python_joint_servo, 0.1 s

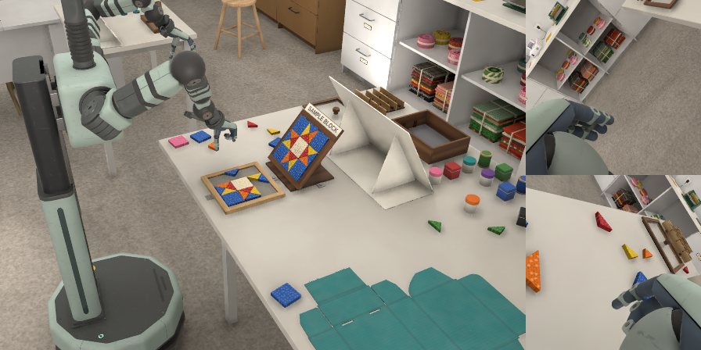R joints 130 24 37 126 26 21 -29, 459 -91 917, 0 -1 -100, 89 45 0, 45, tips 12 0 104, 12 79 105, 5 36 62, -8 34 55. L joints 164 77 38 118 77 5 -45, 441 399 1050, -1 1 -100, -99 -17 1, 81, tips 13 10 103, 18 -89 104, 3 -89 105, -11 -90 102. Torso joints 722. Base. Camera 3 -1663 1929, 29 77 -57, 94 -35 0
right.servo_j([2.267, 0.415, 0.643, 2.193, 0.458, 0.365, -0.503])
right.gripper.move(0.045)
right.move_thumb(0.012, 0.000, 0.104)
right.move_index(0.012, 0.079, 0.105)
right.move_middle(0.005, 0.036, 0.062)
right.move_ring(-0.008, 0.034, 0.055)
left.servo_j([2.863, 1.344, 0.672, 2.061, 1.351, 0.080, -0.781])
left.gripper.move(0.081)
left.move_thumb(0.013, 0.010, 0.103)
left.move_index(0.018, -0.089, 0.104)
left.move_middle(0.003, -0.089, 0.105)
left.move_ring(-0.011, -0.090, 0.102)
torso.move(0.722)
base.move(0.000, 0.000, 0.000)

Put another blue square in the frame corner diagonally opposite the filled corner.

right.servo_j([2.260, 0.177, 0.764, 2.196, 0.611, 0.417, -0.116])
right.gripper.move(0.048)
right.move_thumb(0.012, -0.002, 0.104)
right.move_index(0.013, 0.081, 0.105)
left.servo_j([2.865, 1.344, 0.673, 2.063, 1.353, 0.078, -0.779])
